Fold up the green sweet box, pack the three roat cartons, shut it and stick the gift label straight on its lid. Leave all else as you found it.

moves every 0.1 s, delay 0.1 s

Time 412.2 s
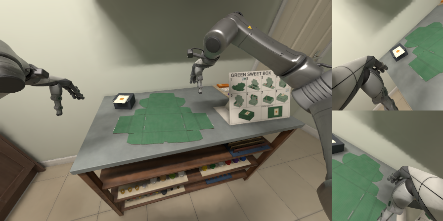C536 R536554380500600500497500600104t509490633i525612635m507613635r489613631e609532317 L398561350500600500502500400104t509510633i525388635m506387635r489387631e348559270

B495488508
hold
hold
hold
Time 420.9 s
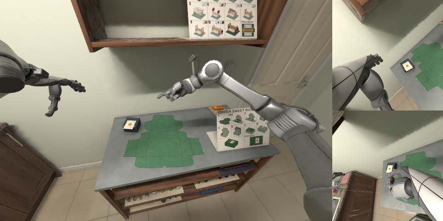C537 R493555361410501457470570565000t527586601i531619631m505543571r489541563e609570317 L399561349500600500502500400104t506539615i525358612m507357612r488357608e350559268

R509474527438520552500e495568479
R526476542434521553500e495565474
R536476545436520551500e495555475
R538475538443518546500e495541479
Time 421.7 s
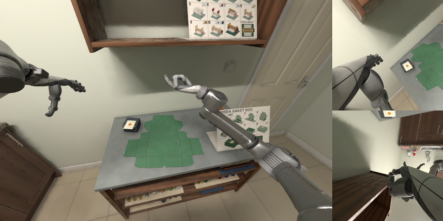C537 R518537390476432569404529496000t527586601i531618631m505543571r489541563e608603302 L399561350500600500502500400104t506539615i525358612m507357612r488357608e350559268

R537543516447508537500e494527482
R537571514443509536500e493532476
R535597507440509534500e492535470
R529612495439509532500e493535466
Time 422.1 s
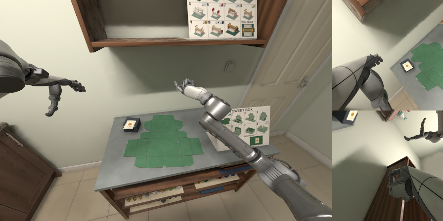C537 R535573397507510599404473509000t527586601i531618631m505543571r489541563e607614292 L399561350500600500502500400104t506539615i525358612m507357612r488357608e350559268

R522617479441510529500e493533465
R514610464444509524500e493529466
R508597453448508520500e493525468
R502582447453507517500e493520471
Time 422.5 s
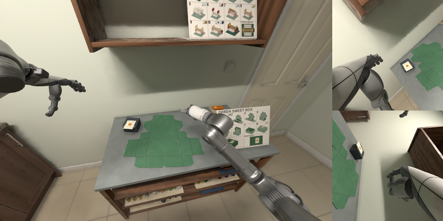C536 R539619381502577563419464547000t527586601i531618631m505543571r489541563e604627277 L399561350500600500502500400104t506539615i525358612m507357612r488357608e350559268

R500567446459506513500e494516474
R498553448465505510500e495512478
R498540454471504507500e496510483
R498530462477502505500e497507487
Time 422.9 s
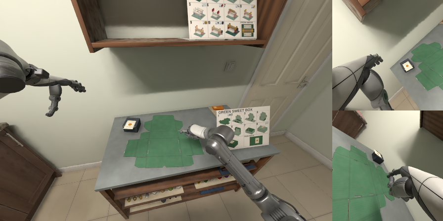C536 R538640361493596526427478564000t527586601i531618631m505543571r489541563e602633266 L399561350500600500502500400104t506539615i525358612m507357612r488357608e350559268

R499520472483501504500e498505492
R500511482489501502500
R500504491
hold
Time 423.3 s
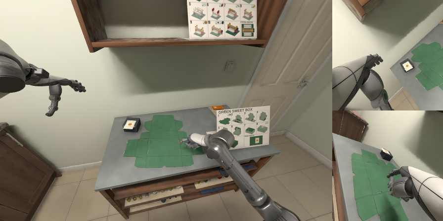C536 R537645352490599510428486568000t527586601i531619631m505543571r489541563e602635263 L399561350500600500502500400104t506539615i525358612m507357612r488357608e350559268

hold
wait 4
R502499499
hold
hold
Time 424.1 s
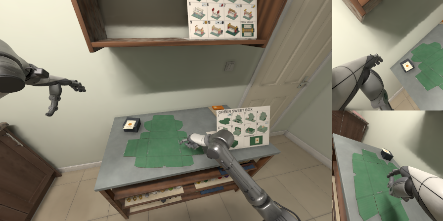C536 R537645352490599510428486568000t527586601i531619631m505543571r489541563e602634263 L399561350500600500502500400104t506539615i525358612m507357612r488357608e350559268

R501499498
hold
R501499499
L502502501500502500500
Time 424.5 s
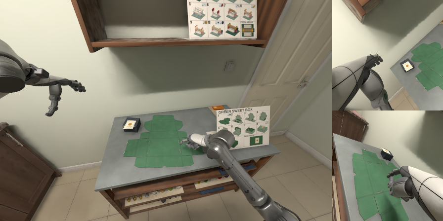C536 R538645352490599510428486568000t527586601i531619631m505543571r489541563e602634263 L399561350500600500502500400104t506539615i525358612m507357612r488357608e350559268

L506510507498506500500
L511520514497510499500e509520517
L517530521496515499500e515531525
L524540527496520498500e521538530
